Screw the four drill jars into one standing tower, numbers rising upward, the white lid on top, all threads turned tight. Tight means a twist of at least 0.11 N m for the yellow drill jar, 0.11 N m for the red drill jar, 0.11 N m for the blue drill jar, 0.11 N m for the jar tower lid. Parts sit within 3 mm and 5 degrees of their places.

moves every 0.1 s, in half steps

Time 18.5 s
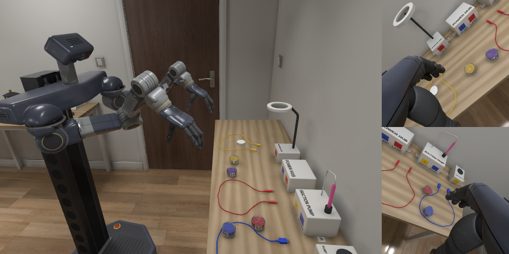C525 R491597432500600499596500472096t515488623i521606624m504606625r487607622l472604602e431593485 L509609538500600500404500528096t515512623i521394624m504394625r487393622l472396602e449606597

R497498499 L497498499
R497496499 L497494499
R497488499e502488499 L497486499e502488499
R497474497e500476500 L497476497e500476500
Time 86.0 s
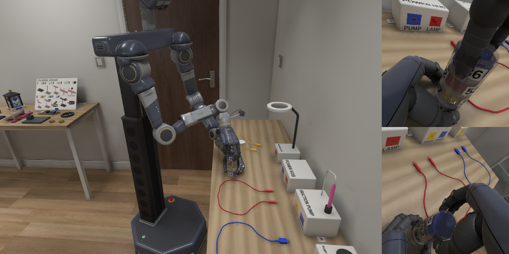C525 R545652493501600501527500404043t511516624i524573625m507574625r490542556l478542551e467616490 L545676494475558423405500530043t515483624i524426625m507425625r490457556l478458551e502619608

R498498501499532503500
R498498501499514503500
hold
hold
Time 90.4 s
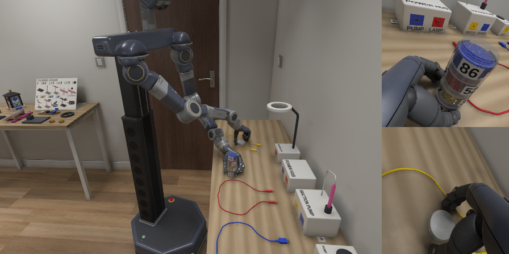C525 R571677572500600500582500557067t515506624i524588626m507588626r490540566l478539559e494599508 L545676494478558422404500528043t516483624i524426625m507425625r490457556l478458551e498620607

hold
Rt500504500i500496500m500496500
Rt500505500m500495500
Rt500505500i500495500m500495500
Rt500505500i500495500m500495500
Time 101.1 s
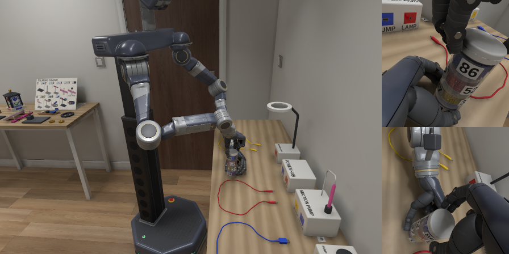C525 R544647493499600499557502582058t515510624i524583625m507584626r490541566l479539559e457596447 L545676494452558435420501560043t516483624i524426625m507425625r490457556l478458551e539600604

R499496503502390499500 L500502500501518502500
R499496503502390499500 L500502500500518500500
R499496503502390499500 L500502500502518499500
R499496503502390499500e609450541 L498502501502518499500
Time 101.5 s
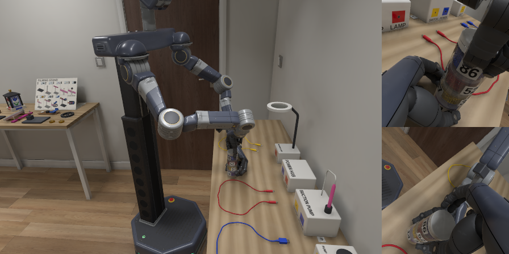C525 R544647494500600500477500597058t515510624i524583625m507584626r490541566l479539559e478587449 L545676494443558442428500570043t516483624i524426625m507425625r490457556l478458551e546593596

R498498501500392500500 L498502501500518500500
R498498501500392500500 L498502501500518500500
R498498501500394500500e580458569 L498502501502516499500
R497498499500406500500 L497502499502514499500
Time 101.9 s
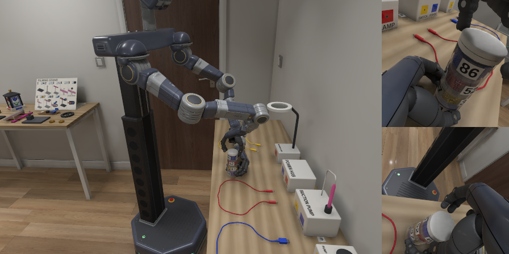C525 R544647494500600500414500551058t515510624i524583625m507584626r490541566l479539559e498578462 L546676494437558449437500578043t516483624i524426625m507425625r490457556l478458551e548589589

R497498499500428500500 L497502499500512500500
R496500499500462500500
hold
L496502501502502499500
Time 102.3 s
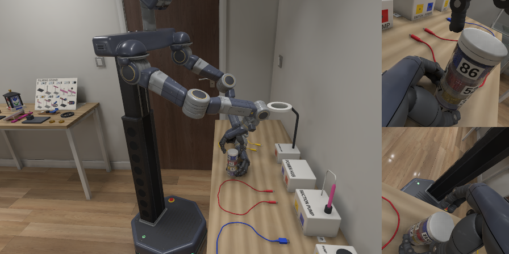C525 R544646494500600500404500528058t515510624i524583625m507584626r490541566l479539559e502575467 L546676494435558451440500580043t516483624i524426625m507425625r490457556l478458551e548588586

hold
hold
hold
R498500501500502500500t500502500i500498500m499498500
R499500503500504500500t500506500i500495500m499495500
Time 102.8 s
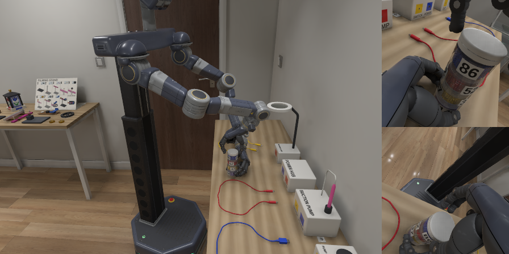C525 R544647494500600500404500530056t515511624i524582625m506583626r490541566l479539559e502575467 L546676494435558452441500580043t516483624i524426625m507425625r490457556l478458551e549588586

R499500503500504500500i500495500m500495500
R498500501500504500500t500505500i500495500m500495500
Rt500499500i500495500m500495500
Ri500495500m500494500
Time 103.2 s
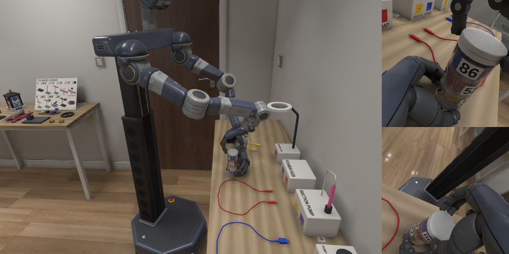C525 R544647494500600500405500532047t515513624i524576625m506576626r490541566l479539559e502575468 L546676494435558452441500581043t516483624i524426625m507425625r490457556l478458551e549588586

Ri500495500m500499500
Rt501505500i500499500m500499499
R498498501500506500500t501513499i499498500m500496499r500500498l500501499
R498498501500532500500t501519498i499494499m500492498r500500497l501500497 L494502502500496500500
R498500501499560498500t501519497i499491498m500491497r500500497l501501497e474512465 L494502502500490500500
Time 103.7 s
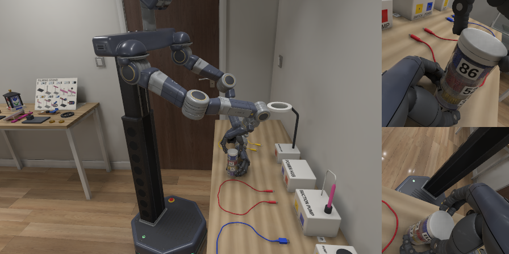C525 R544647494500600500407500536045t515515624i524575626m506575626r490541565l478539558e501576466 L546676494435558452441500580043t516483624i524426625m507425625r490457556l478458551e549588587

R496500501499584498500t501519497i499489498m500488497r500500497 L494502502500486500500
R496500501500598500500r500500497l501500498 L494502502500484500500
R498500501500602500500t502520496l500500498e422538443 L492502503502484499500
R500500500500604500500r500500497l500500498 L492502503502484499500
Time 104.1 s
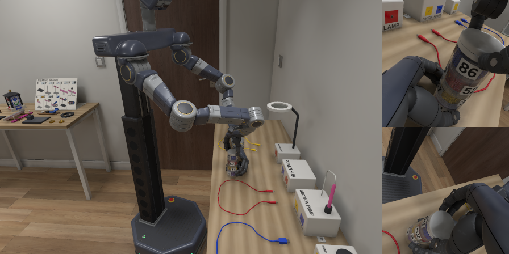C525 R545647494500600500457500590043t515516625i524574625m506575625r490540561l479540555e487583453 L546676494441558444431500573043t515483624i524426625m507425625r490457556l478458551e547591593

R500500500500606500500e403542457 L494502502500484500500
R500500500500606500500r500501497l500501498 L495502504500484500500
R500500500500604500500 L493504505500482500500
R500502500500604500500e414536493 L495502504500482500500
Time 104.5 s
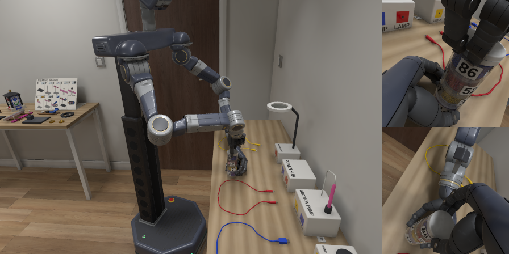C525 R545647494500600500535500594043t515516624i524574625m506575625r490541558l479541552e466593446 L545676494448558437423500564043t515483624i524426625m507425625r490457556l478458551e543596600

R500502500498600501500r500501499l500501499 L495502504500484500500
R500502500498596501500 L495502504500486500500
R502502499500596500500 L495502504500486500500
R502500499499596498500t501520496m500490497r499501499 L497502503500484500500
